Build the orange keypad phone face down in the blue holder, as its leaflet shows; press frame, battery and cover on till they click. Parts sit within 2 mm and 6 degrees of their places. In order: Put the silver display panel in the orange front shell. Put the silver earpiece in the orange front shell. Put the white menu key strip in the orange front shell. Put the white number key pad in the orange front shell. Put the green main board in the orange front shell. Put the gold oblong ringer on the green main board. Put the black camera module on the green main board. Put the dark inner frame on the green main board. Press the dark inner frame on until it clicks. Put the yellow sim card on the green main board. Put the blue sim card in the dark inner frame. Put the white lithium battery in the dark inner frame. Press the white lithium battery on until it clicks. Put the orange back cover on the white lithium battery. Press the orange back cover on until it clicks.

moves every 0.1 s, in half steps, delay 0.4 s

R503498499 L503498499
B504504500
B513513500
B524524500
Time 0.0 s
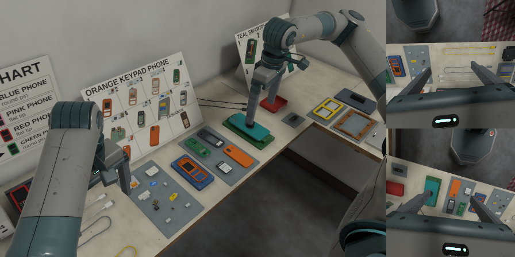C542 R561652436500600500437500422128e630598483 L455652340500600500437500422128e469597257

B531531500
B531531500
B524524500
B512512500
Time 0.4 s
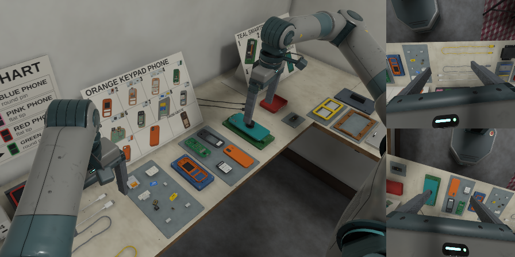C542 R557651436499600500437500422128e627598483 L452650340499600500437499422128e466597257

hold
hold
hold
hold
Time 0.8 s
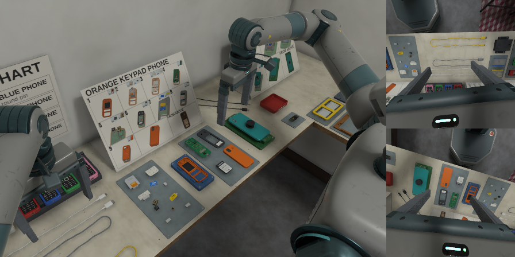C542 R537652434501600500437501422128e609598481 L432653337501600500437501422128e448597255

hold
hold
hold
hold
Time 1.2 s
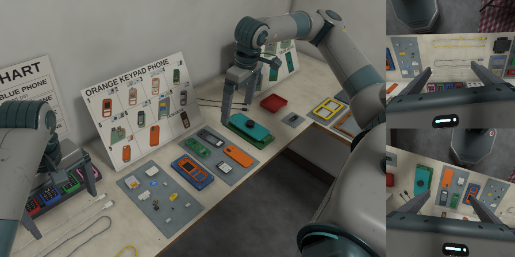C542 R541651434500600500437500422128e609598481 L435651338500600500437500422128e448597255

hold
hold
hold
hold
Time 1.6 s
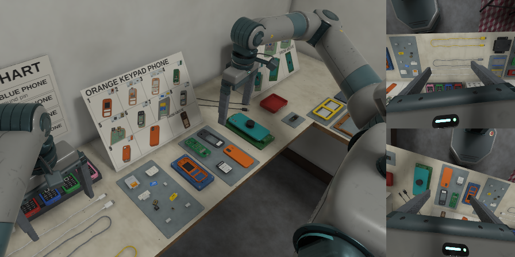C542 R539652434500600500437500422128e609598481 L434652338500600500437500422128e448597255

hold
R486504493500512500460 L489498486
R465510484500526500460 L472498472
R434522471500542500460 L449498451
R408532460500556500500 L435498438
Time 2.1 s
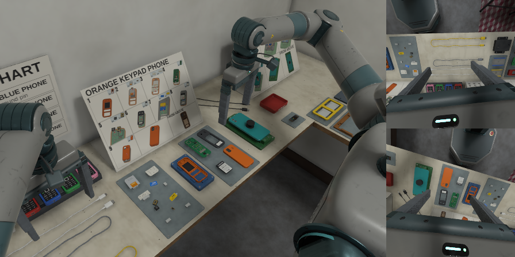C542 R539652434500600500437500422128e609598481 L434652338500600500437500422128e448597255

R393538454500564500500 L441500440
R388540451501568503460e386504464 L454500454
R388538451501568503466e387504458 L473498473
R387540453501568503500e390508455
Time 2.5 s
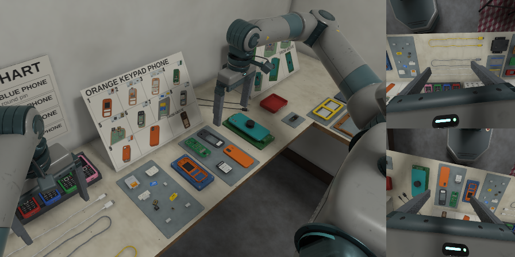C542 R535653432501600500429500430128e603598480 L430651334500600500437500422128e448598252

R387542453501568503500e390510448
R387544453501570503500
R386548450501570503500
R385550452501570503500
